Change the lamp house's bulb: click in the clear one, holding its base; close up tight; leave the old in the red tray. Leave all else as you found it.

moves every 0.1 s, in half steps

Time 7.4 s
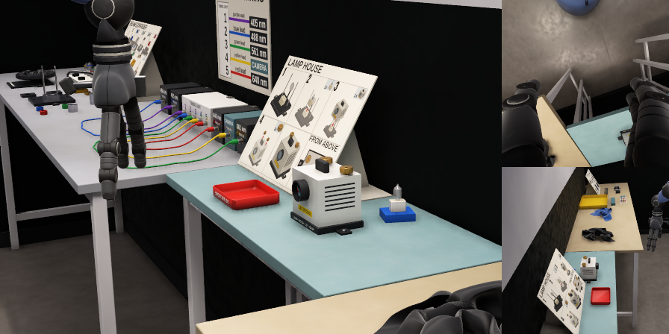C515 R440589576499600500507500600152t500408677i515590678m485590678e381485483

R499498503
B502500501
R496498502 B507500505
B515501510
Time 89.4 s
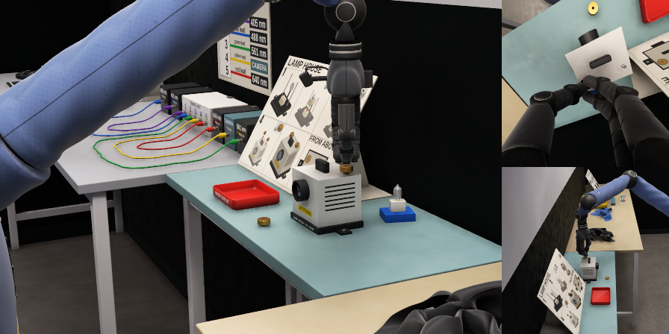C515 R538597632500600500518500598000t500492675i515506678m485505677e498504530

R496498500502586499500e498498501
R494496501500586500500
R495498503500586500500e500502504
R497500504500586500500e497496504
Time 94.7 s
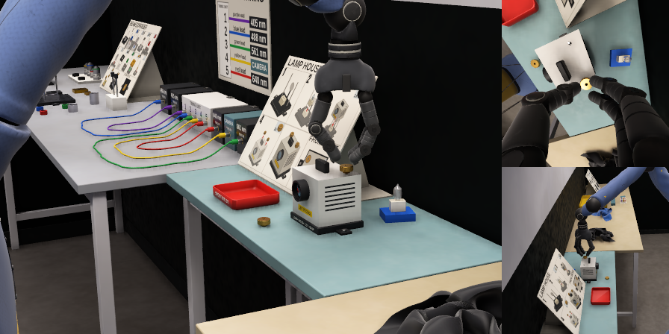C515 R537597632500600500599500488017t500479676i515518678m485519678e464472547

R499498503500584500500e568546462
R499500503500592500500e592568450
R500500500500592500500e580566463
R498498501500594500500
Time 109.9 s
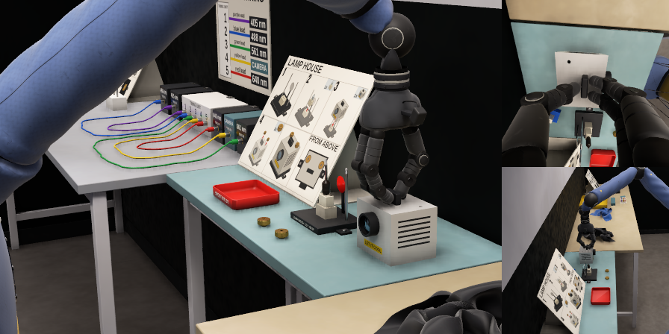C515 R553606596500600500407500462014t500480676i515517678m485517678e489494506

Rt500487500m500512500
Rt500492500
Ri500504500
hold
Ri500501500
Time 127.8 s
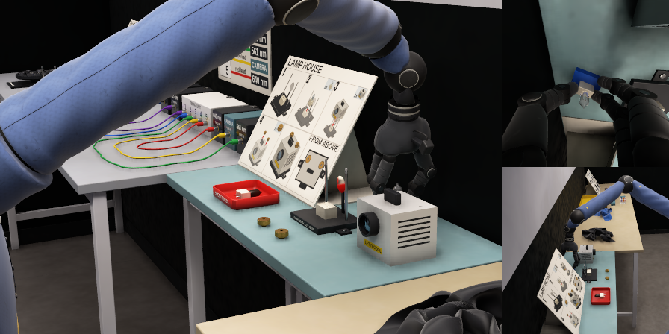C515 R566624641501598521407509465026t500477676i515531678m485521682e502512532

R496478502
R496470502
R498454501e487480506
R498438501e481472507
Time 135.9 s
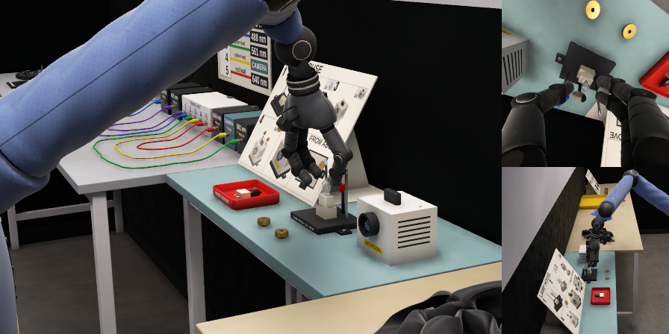C515 R527608638518597517432500573039t500468676i515529678m485530678e499506517

R500408496498496501500e471460492
R517424471491476500500e475466481
R534456443484452499500e480476472
R549480422480436501500e484482468
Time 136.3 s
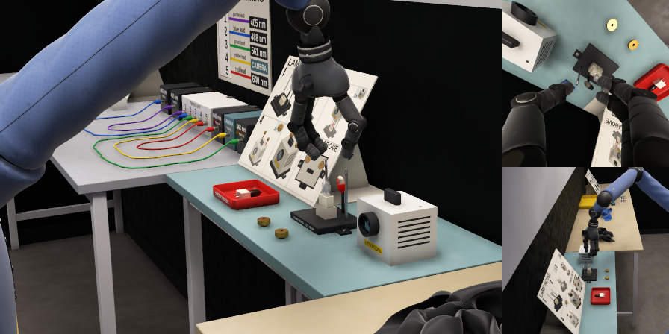C515 R532595629515598514416505554040t500468676i515530678m485531678e493498512

R552496416479430503500e487486473
R552500416479430503500e488486479
R550500420481432503500e488486488
R548498421484434503500e488484493
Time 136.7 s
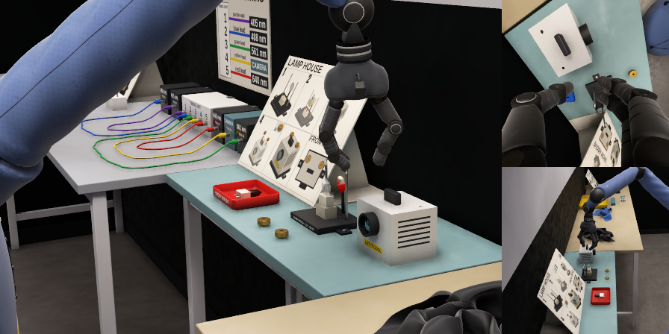C515 R544595611506600507400506504040t500468676i515530678m485531678e490495507

R545500424485436505500e488486499
R537500439489446505500e490488507
R530500452491458504500
R520498468492470502500
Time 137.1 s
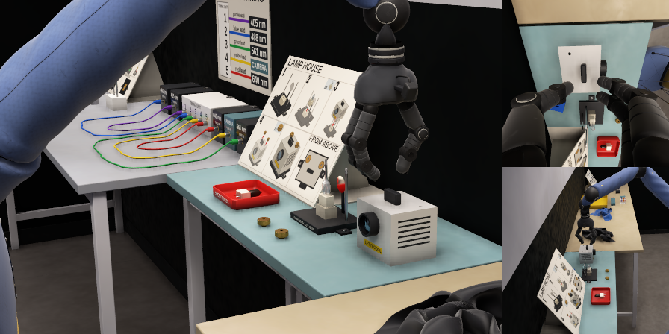C515 R551596599500600502405501470040t500468676i515530678m485531678e487492506

R511498481496482500500
R503498492498492501500
hold
hold
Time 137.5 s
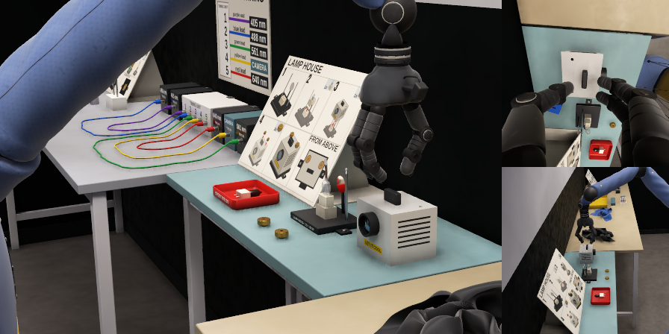C515 R553596596499600500408500462040t500468676i515530678m485531678e487491507

hold
hold
R498506501t500504500i500496500m500495500
R500514500
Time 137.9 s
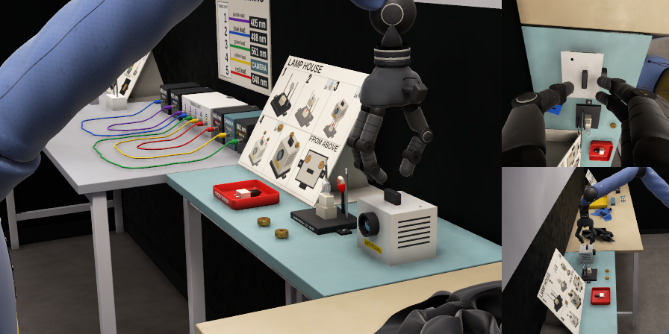C515 R553597596500600500407500462036t500470676i515529678m485529678e487491507

R499522498t500504500i500496500m500495500
R499526498499498498500i500499500m500498500
R498528501t500511497i500492498m500491498
R496526502t500503499i500498499m500497499
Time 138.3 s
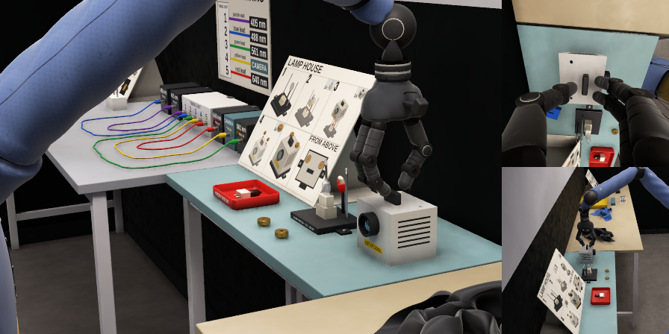C515 R553603596500600500408500461023t500477675i515523677m485522677e489494506

R496520502t500511497i500491498m500491498
R498512501t500496502i500502501m500503501
R498504501
Ri500504502
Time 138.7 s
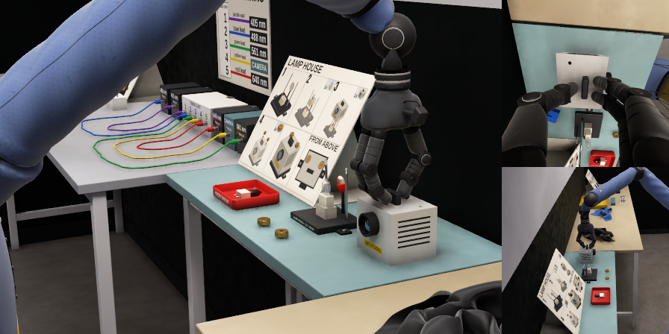C515 R553606596500600500408500461025t500476676i515523677m485523678e491496506

Ri500502501
hold
Rt500504500i500496500m500497500
Rt500505500i500495500m500496500
Rt500505500i500495500m500496500
Rt500505500i500495500m500496500
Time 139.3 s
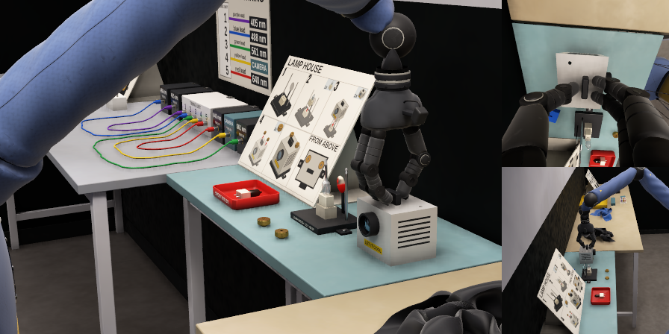C515 R553606596500600500408500461020t500478676i515521678m485521678e491496506

Rt500505500i500495500m500496500
Rt500505500i500495500m500496500
Rt500505500i500495500m500496500
Rt500499500i500495500m500496500
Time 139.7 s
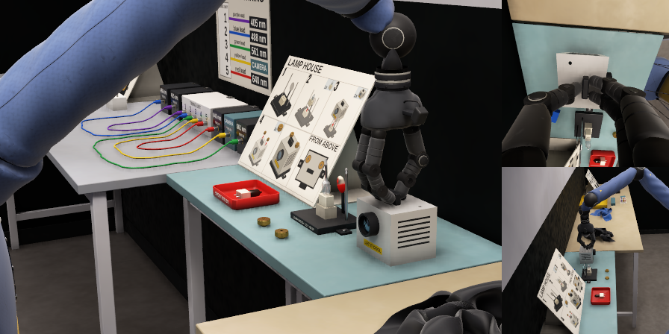C515 R553606596500600500408500461010t500483677i515515678m485516678e491496506

Ri500500499m500496501
Rt500502499i500498499m500499500
Rt500514495i500492497m500494497
Rt500523490i500484494m500487493
Rt500528486i500479491m500481491
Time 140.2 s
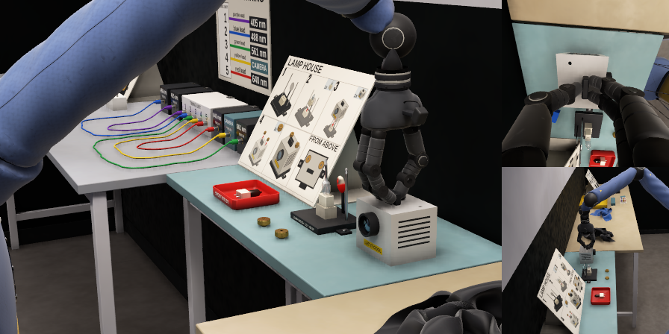C515 R553606596500600500408500461006t500485676i515514678m485514678e491496506

R496486502
R496474502t500525487
R496458502
R498442501e483476511
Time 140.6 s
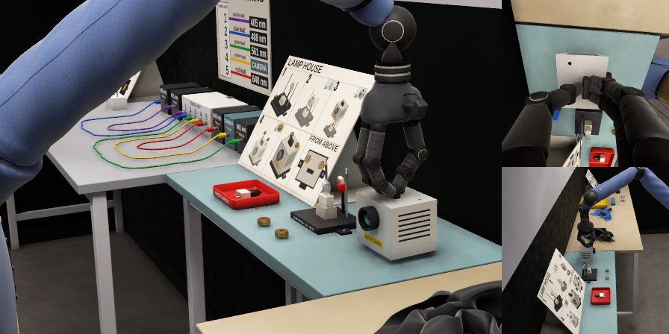C515 R553602596500600500408500461005t500486676i515514678m485514678e489494506

R496420502e472466516
R496402502e466460521
R495388503e462456527
R493390508e462458536
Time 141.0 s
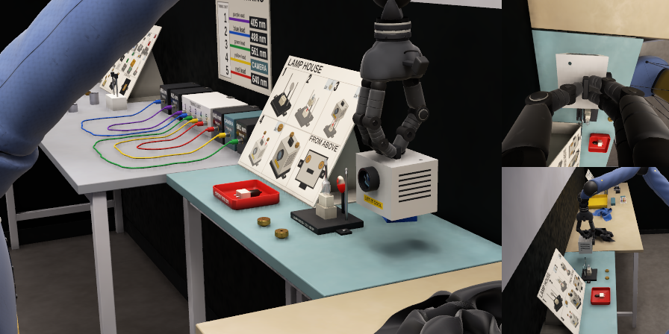C515 R553582596500600500408500461005t500486676i515514678m485514678e481485509

R477410536e465462551
R460434564e458458568
R448464586e467468570
R441486594e486488563
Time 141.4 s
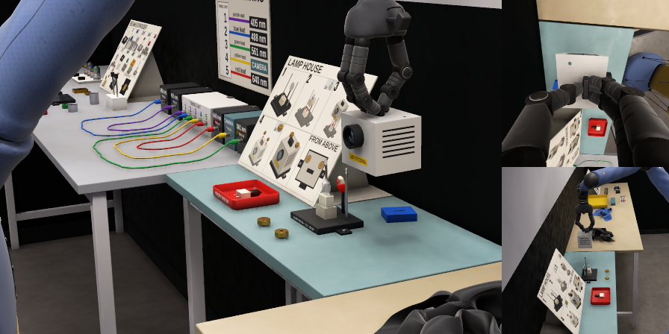C515 R546568608500600500408500461005t500486676i515514678m485514678e472476521

R441498594e499502556
R441500594e501506555
R440496596e500506558
R440500592e501508557
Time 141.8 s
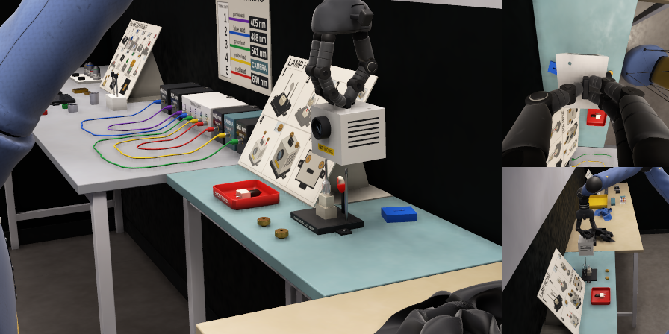C515 R536568625500600499408500461005t500486676i515514678m485514678e471476533

R452530575e519520542
R467562552e537534520
R486584525e547542501
R495592507e551546490
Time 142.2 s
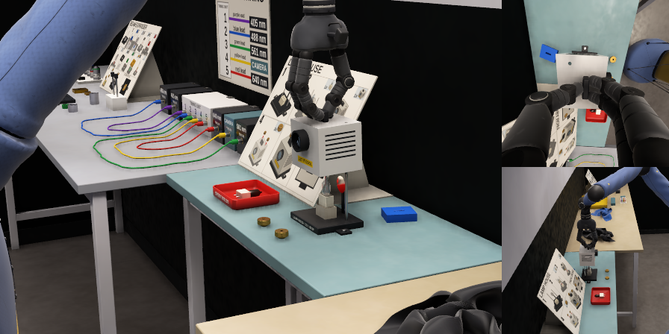C515 R527580639500600499408500461005t500486676i515514678m485514678e476481539

R496580502e546542489
R496562502m500480491e536536491
R496542502e526526494
R497524499e516518497
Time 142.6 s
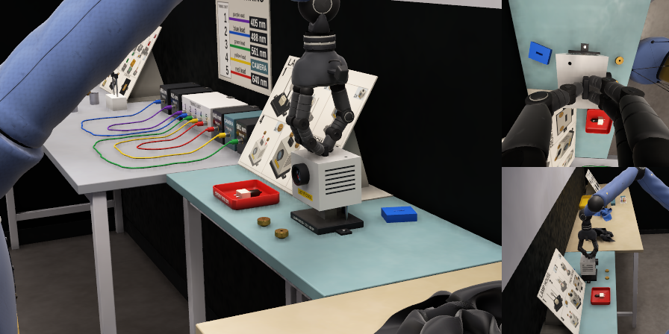C515 R527595639500600500408500461005t500486676i515514678m485514678e483488537

R497510499e511510499
Re505506502
hold
R496496502500502500500
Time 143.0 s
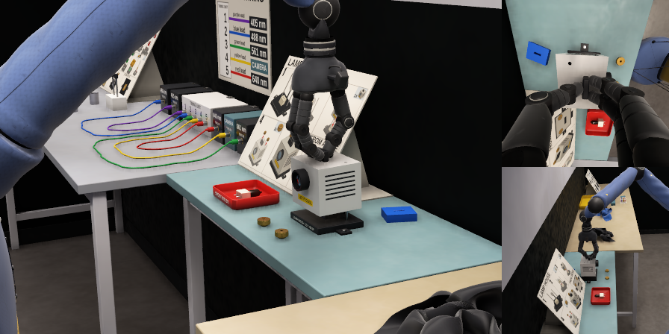C515 R527597639500600500408500461005t500486676i515514678m485514678e484488537

hold
R498496501
hold
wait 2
R498500501
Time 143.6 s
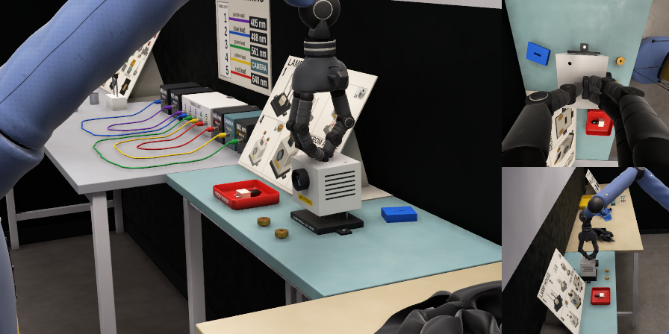C515 R527597639500600500407500462005t500486676i515514678m485514678e484489537

R498506501500502500500
R498508501
R496508502
R496508502
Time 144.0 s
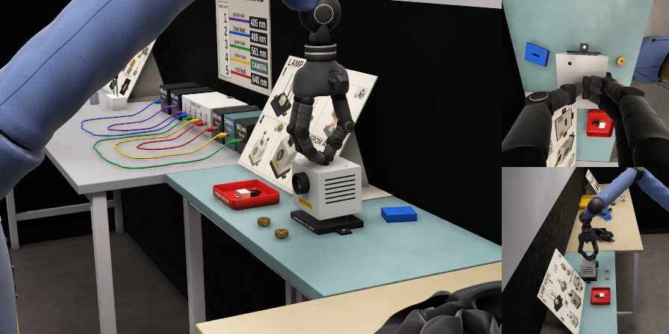C515 R527599639500600500407500463005t500486676i515514678m485514678e485490537

R496508500
R497508499
R498508501
R496508502
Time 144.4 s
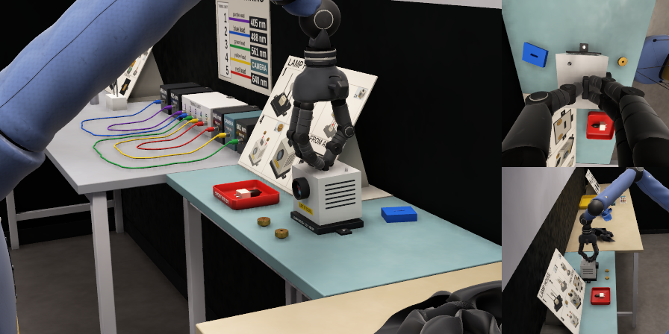C515 R527601639500600500407500463005t500486676i515514678m485514678e487491537

R496506502
hold
hold
Rt500513495i500489496m500489496
Rt500501500i500499500m500499500
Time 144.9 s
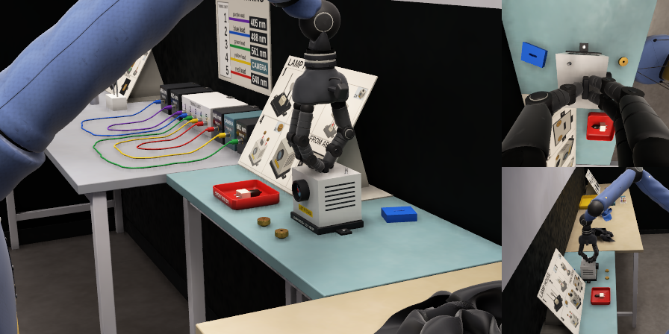C515 R527602639500600500407500463006t500486676i515514678m485514678e487491537

Rt500499500i500501500m500501500
Rt500498500i500503500m500503500
Rt500497499i500504499m500504499
Rt500493499i500508500m500507500
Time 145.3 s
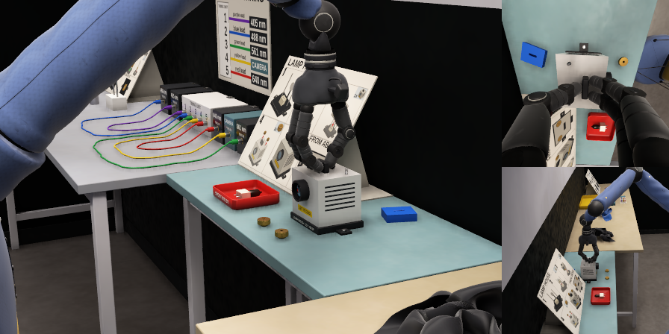C515 R527602639500600500407500463012t500482677i515517678m485517678e487492537

Rt500492499
Rt500495500
hold
hold
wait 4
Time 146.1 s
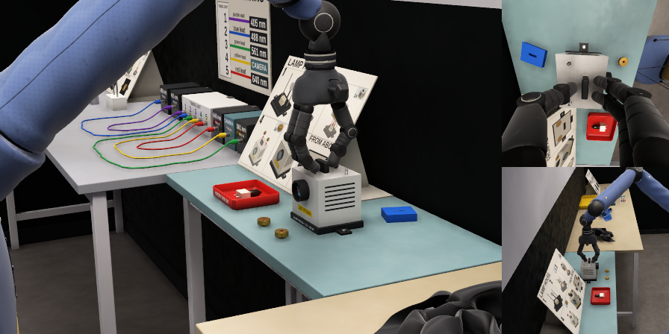C515 R527602639500600500407500463025t500475676i515523678m485523678e487492537

R496492502
R496482502
R495468498500494500500
R488456495500484500500
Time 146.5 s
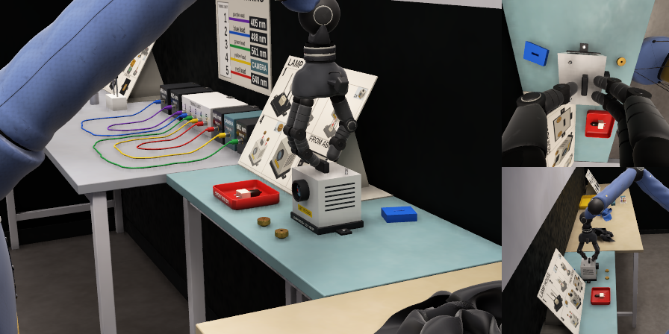C515 R527598639500600500408500460025t500475676i515523678m485523678e486490536

R474460484500460500500e471466486
R455474468500424500500e463458469
R443488457500402500500e461458457
R439494454500394500500
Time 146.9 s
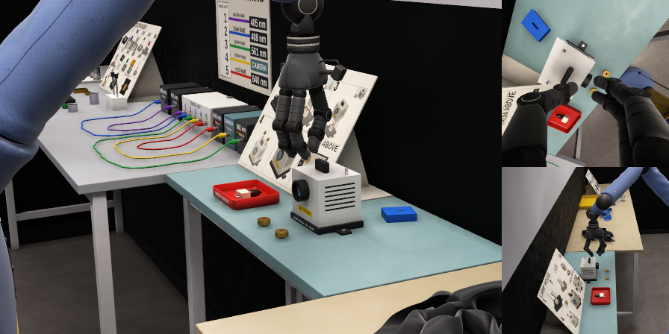C515 R517594631500600500445500416025t500475676i515523678m485523678e478481529

R439498454497392499500
R440498456498392501500
R444514458498398501500e469472464
R451540464500414500500e484488472
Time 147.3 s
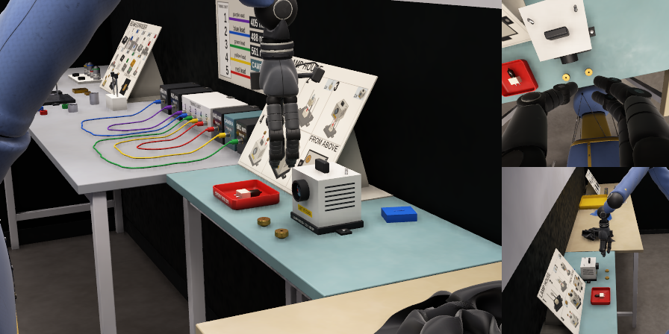C515 R507595623500600500511500401025t500475676i515523678m485523678e469473521

R465566475500438500500e509508487
R483582488499470503500e536528505
R495582498e545536514
R497570504e540534514
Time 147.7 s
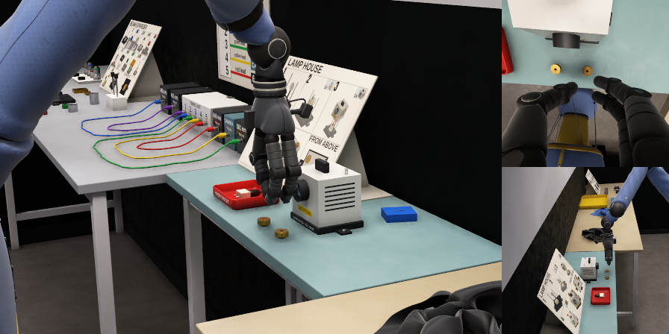C515 R502613619499600500539500408025t500475676i515523678m485523678e473477521

R496548502e529526508
R496530500e520518504
R497514499
R498504501
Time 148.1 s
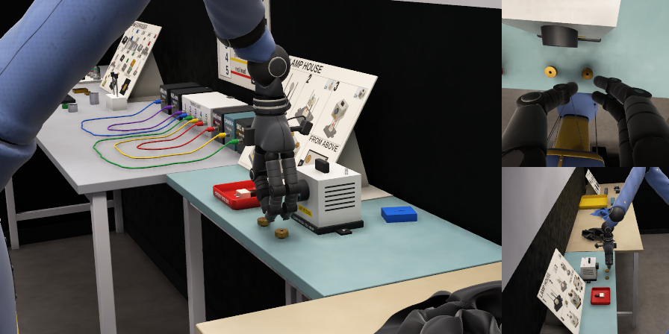C515 R502619619500600500538500408025t500475676i515523678m485523678e477480522

hold
hold
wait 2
R504506505
R512514507
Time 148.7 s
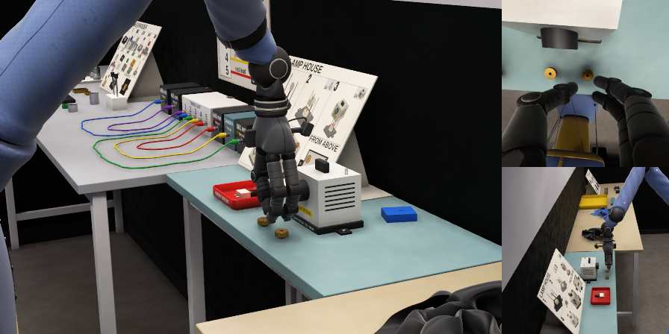C515 R503620619500600500538500408025t500475676i515523678m485523678e478481523

R515522508e531530505
R514526506e545544496
R508528503e538540497
R501528502
